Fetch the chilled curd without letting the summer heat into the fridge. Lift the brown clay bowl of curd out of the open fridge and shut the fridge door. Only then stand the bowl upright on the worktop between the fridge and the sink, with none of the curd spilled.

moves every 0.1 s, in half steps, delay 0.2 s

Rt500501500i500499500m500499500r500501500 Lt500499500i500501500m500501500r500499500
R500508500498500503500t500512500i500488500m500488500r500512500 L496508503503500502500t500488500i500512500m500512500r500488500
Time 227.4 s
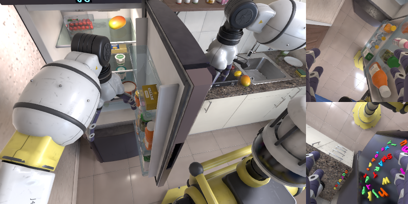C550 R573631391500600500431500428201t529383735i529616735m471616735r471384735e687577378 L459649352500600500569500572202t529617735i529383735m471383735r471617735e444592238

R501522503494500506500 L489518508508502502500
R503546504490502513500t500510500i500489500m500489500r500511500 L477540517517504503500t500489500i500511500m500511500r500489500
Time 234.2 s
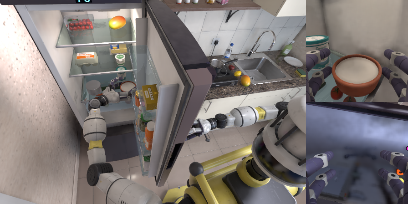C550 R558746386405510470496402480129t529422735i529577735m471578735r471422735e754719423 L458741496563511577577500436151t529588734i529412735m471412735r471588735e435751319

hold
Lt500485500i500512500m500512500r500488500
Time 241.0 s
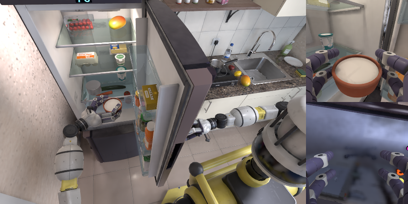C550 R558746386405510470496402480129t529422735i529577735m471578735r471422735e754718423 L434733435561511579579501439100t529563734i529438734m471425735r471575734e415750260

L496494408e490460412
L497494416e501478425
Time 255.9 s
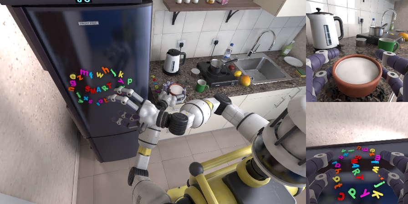C550 R459666380406507533496401510129t529423735i529578735m471578735r471422735e624702421 L565742494554510583584500445100t529563734i529438734m471425734r471575734e490789324

L500508500
L501508498
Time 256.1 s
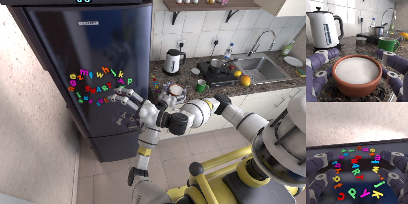C550 R459666380406507533496401510129t529423735i529578735m471578735r471422735e624702421 L565743494554510583584500445100t529563734i529438734m471425734r471575734e490790324

L501510498
L500510500e508506493
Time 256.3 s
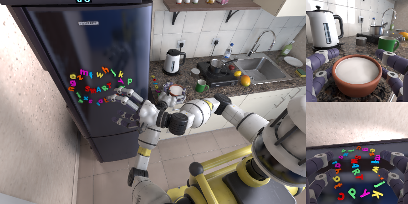C550 R459666380406507533496401510129t529423735i529578735m471578735r471422735e624702421 L565744494554510583584500445100t529563734i529438734m471425734r471575734e490790323

L498512499e507506495
R500500500 L498516499
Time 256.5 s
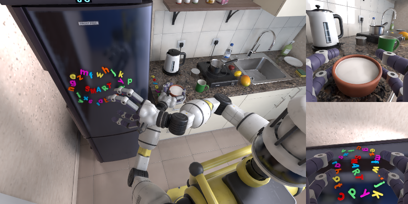C550 R459666380406507533496401510129t529423735i529578735m471578735r471422735e624702421 L565745494554510583584500445100t529563734i529438734m471425734r471575734e490790323

L500500500500500500500
hold
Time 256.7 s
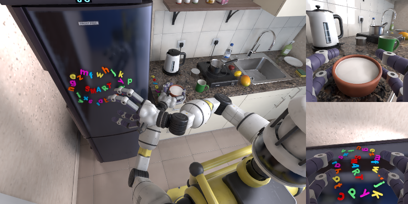C550 R459666380406507533496401510129t529423735i529578735m471578735r471422735e624702421 L565745494554509583584500445100t529563734i529438734m471425735r471575734e491791323

hold
hold
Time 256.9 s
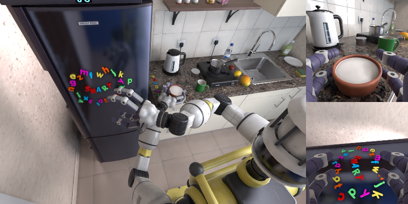C550 R459666380406507533496401510129t529423735i529578735m471578735r471422735e624702421 L565745494554509583584500445100t529563734i529438734m471425734r471575734e491791323

hold
hold
hold
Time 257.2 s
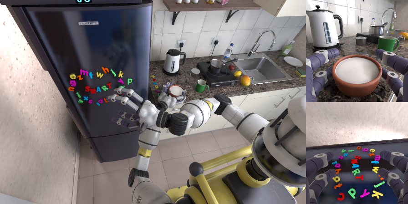C550 R459666380406507533496401510129t529423735i529578735m471578735r471422735e624702421 L565745494554509583584500445100t529563734i529438734m471425734r471575734e491791323

Lt500506500i500493500m500555490r500444490
L498500499t500518500i500481500m500545495r500455495
Lt500523500i500477500m500538497r500462497
Lm500536498r500464498
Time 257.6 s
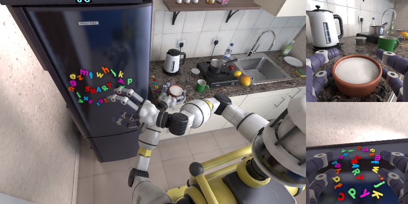C550 R459666380406507533496401510129t529423735i529578735m471578735r471422735e624702421 L565745494554510583584500445102t529564734i529437734m471425734r471575734e491791323

Li500491500m500534499r500466499
Lm500532499r500468499
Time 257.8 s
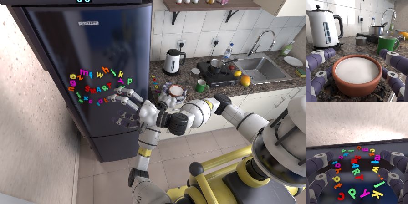C550 R459666380406507533496401510129t529423735i529578735m471578735r471422735e624702421 L565745494554509583584500445139t529583734i529418735m471425735r471576735e490791323

Lm500529499r500470499
Lm500527499r500472499
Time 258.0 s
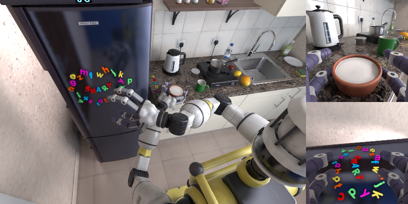C550 R459666380406507533496401510129t529423735i529578735m471578735r471422735e624702421 L565745494554510583584500445147t529587734i529414734m471425735r471576735e490791323

Lm500525500r500474500
Lm500523500r500476500
Lm500521500r500478500
Lm500519500r500480500
Lm500516500r500482500
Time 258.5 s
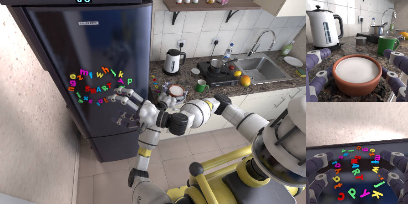C550 R459666380406507533496401510129t529423735i529578735m471578735r471422735e624702421 L565745494554510583584500445148t529587734i529413735m471424736r471576736e490791323

Lm500514500r500484500
Lm500512500r500486500
Lm500510499r500488500
Lm500508499r500490500
Lm500507499r500493500
Lm500505500r500495500
Lm500503500r500497499
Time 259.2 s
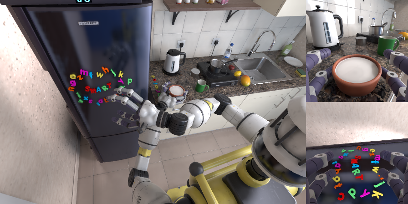C550 R459666380406507533496401510129t529423735i529578735m471578735r471422735e624702421 L565745494554509583584500445148t529587734i529413735m471423736r471576736e490791323

Lm500501500r500499499
Lm500499500r500500499
Lm500498500r500502500
Lm500496500r500503500
Lm500495500r500505500
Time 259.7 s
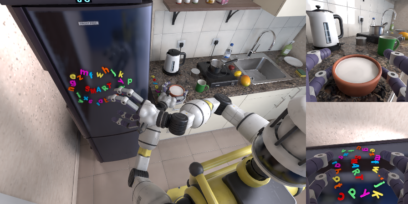C550 R459666380406507533496401510129t529423735i529578735m471578735r471422735e624702421 L565745494554509583584500445148t529587734i529413735m471422735r471578735e490791323

Lm500494499r500507499
Lm500495499r500506499
Lr500505500
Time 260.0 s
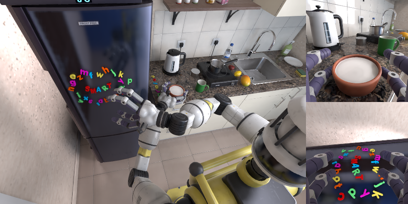C550 R459666380406507533496401510129t529423735i529578735m471578735r471422735e624702421 L565745494554509583584500445148t529587734i529413735m471418735r471581735e490791323

Lm500498500
hold
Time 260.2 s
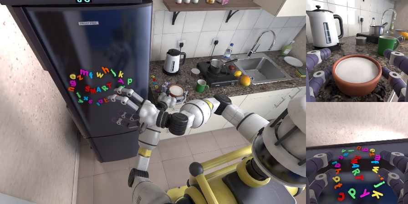C550 R459666380406507533496401510129t529423735i529578735m471578735r471422735e624702421 L565745494554509583584500445148t529587734i529413735m471415735r471584734e490791323

hold
L495498493
L489496482
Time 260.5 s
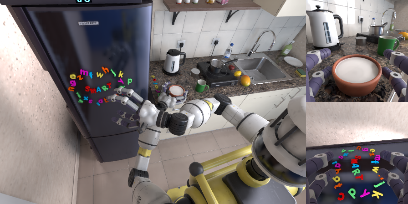C550 R459666380406507533496401510129t529423735i529578735m471578735r471422735e624702421 L565745494554510583584500445148t529587734i529413735m471413734r471587735e490791323

L478490462
L467484445499500502500
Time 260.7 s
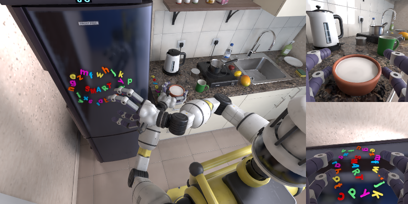C550 R459666380406507533496401510129t529423735i529578735m471578735r471422735e624702421 L564744493554510583584500445148t529587734i529413735m471413735r471587735e490791322

L462472433
L468460430e471508461
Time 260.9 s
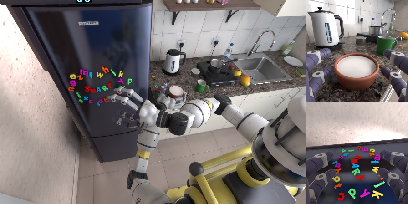C550 R459666380406507533496401510129t529423735i529578735m471578735r471422735e624702421 L561743488554510584584500446148t529587734i529413735m471413735r471587735e488792320

L477454426
L486458423
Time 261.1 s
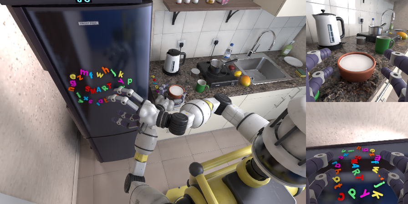C550 R459666380406507533496401510129t529423735i529578735m471578735r471422735e625702421 L557739479553510584584500446148t529587734i529413735m471413735r471587735e484794313

L491468422
L496472420
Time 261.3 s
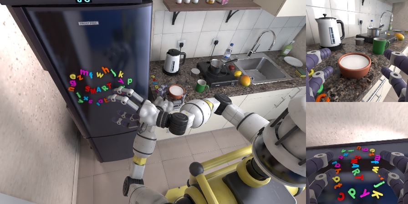C550 R459666380406507533496401510129t529423735i529578735m471578735r471422735e625702421 L555735473553510584584500446148t529587734i529413735m471413735r471587735e483794311

L499478433e490512465
L502484455e497508477
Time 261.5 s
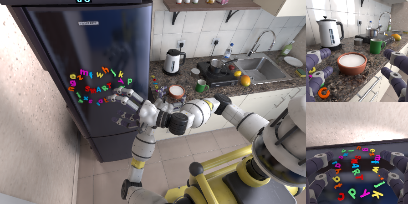C550 R459666380406507533496401510129t529423735i529578735m471578735r471422735e625702421 L554732462553511584584500446148t529587734i529413735m471413735r471587735e479796304

L503494479e495504488
L501496494e495500497
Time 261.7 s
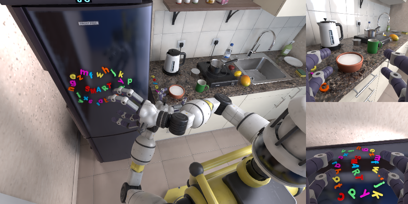C550 R459666380406507533496401510129t529423735i529578735m471578735r471422735e625702421 L554730458553511584584500446148t529587734i529413735m471413735r471587735e479797303

Le496498500
hold
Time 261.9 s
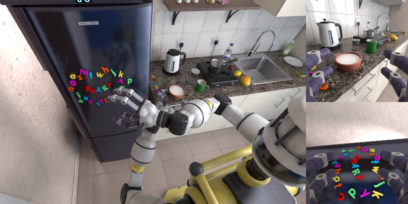C550 R459666380406507533496401510129t529423735i529578735m471578735r471422735e625702421 L554730456554510584584500446148t529587734i529413735m471413735r471587735e479797301

hold
hold
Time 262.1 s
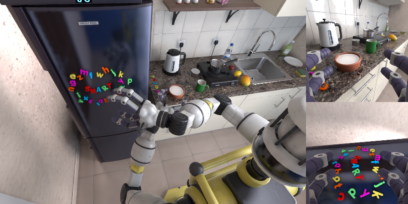C550 R459666380406507533496401510129t529423735i529578735m471578735r471422735e624702421 L554729456554510584584500446148t529587734i529413735m471413735r471587735e479797301

hold
hold
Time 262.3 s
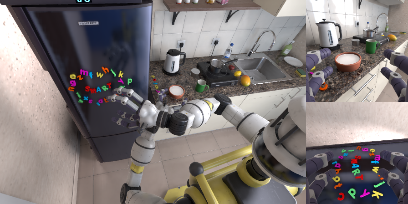C550 R459666380406507533496401510129t529423735i529578735m471578735r471422735e624702421 L554729456554510583584500446148t529587734i529413735m471413735r471587735e479797301

hold
hold
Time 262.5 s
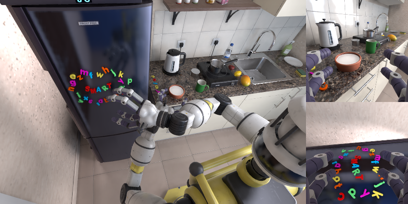C550 R459666380406507533496401510129t529423735i529578735m471578735r471422735e624702421 L554729456554510583584500446148t529587734i529413735m471413735r471587735e479797301

hold
hold
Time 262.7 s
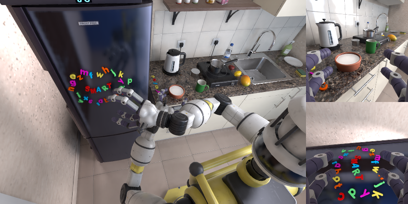C550 R459666380406507533496401510129t529423735i529578735m471578735r471422735e624702421 L554729456554510583584500446148t529587734i529413735m471413735r471587735e479797301

hold
hold
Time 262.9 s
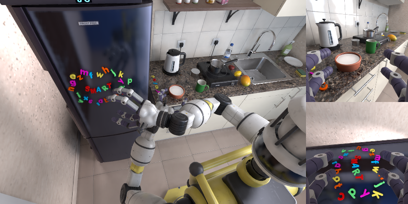C550 R459666380406507533496401510129t529423735i529578735m471578735r471422735e624702421 L554729456554510583584500446148t529587734i529413735m471413735r471587735e479797301

done
